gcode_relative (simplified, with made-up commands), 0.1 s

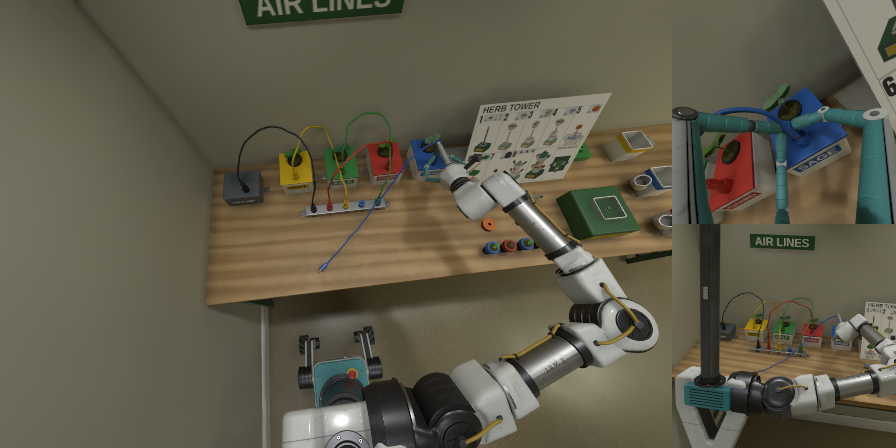R 820 -416 117, 90 0 -43, -39 -39 -83, 9, tips 0 -9 165, 14 9 169, -8 0 165. Base. Camera 312 -16 849, 36 -4 -93, -12 -99 -1

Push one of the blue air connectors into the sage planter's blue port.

G91 G1 X-0.3 Y-0.1 Z-0.1 A0.0 B0.0 C0.0 S0.0
